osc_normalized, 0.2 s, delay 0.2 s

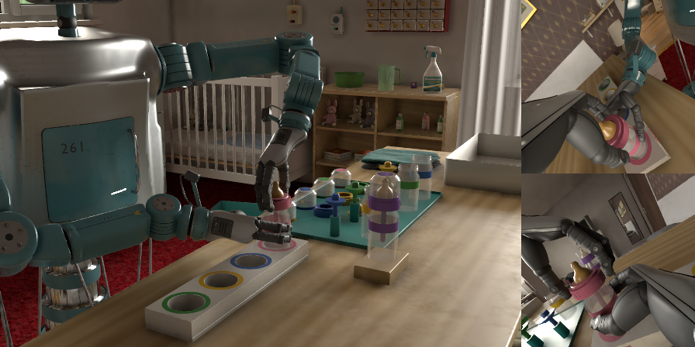R 420 235 874, 6 96 -26, 100 -7 0, 48, tips 15 15 124, 21 78 125, 4 79 125. L 419 235 932, 0 1 -100, -34 94 1, 68, tips 15 -5 125, 21 -88 125, 4 -88 125. Base. Camera 1260 -578 1291, -71 66 -25, 68 73 -1

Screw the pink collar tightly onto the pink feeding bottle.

[0.000, 0.000, 0.000, 0.000, 0.000, 0.000, 0.32, 0.000, 0.000, 0.000, 0.000, 0.000, 0.000, 0.000, 0.000, 0.000, 0.002, -0.002, 0.000, -0.007, -0.009, 0.322, -0.43, 0.000, 0.000, 0.000, 0.000, 0.000, 0.000, 0.000, 0.000, 0.000, 0.000, 0.000, 0.000]
